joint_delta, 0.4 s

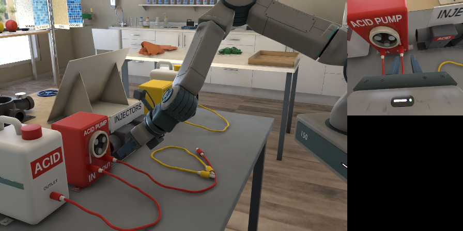R joints 40 64 52 109 53 -61 121, 673 -105 85, 60 -41 -69, -57 -82 0, 30. Torso joints 587. Base. Camera 662 727 472, -14 -93 -33, -99 14 0

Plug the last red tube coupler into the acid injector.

R496463506643531302702500 B500500500
